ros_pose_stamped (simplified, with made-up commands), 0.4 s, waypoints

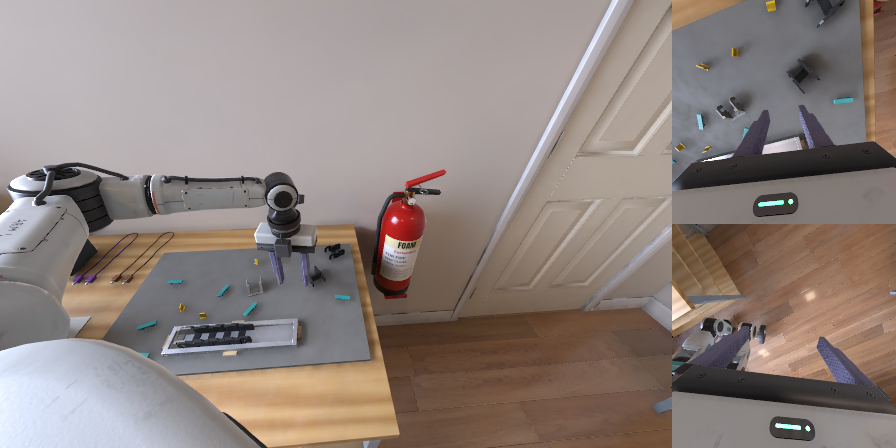R 341 -377 294, 0 0 -100, 0 -100 0, 128. L 434 352 71, -1 0 -100, 45 -89 -1, 54. Base. Head 31 37. Camera 144 45 559, 68 42 -60, 52 -85 0
right_pose: {position: {x: 0.3407, y: -0.3775, z: 0.2940}, orientation: {x: 1.000, y: -0.001, z: 0.001, w: 0.000}}
right_gripper: {position: 0.1280}
left_pose: {position: {x: 0.4336, y: 0.3518, z: 0.0710}, orientation: {x: -0.973, y: -0.233, z: 0.004, w: 0.002}}
left_gripper: {position: 0.0543}
base: {forward: 0.0000, left: 0.0000, turn_left: 0.000}
head: {pan: 0.548, tilt: 0.648}

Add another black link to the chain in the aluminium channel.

right_pose: {position: {x: 0.3407, y: -0.3775, z: 0.2939}, orientation: {x: 1.000, y: -0.001, z: 0.000, w: 0.000}}
left_pose: {position: {x: 0.4954, y: 0.3400, z: 0.0701}, orientation: {x: -0.873, y: -0.487, z: -0.001, w: 0.000}}
base: {forward: -0.0001, left: 0.0000, turn_left: 0.000}
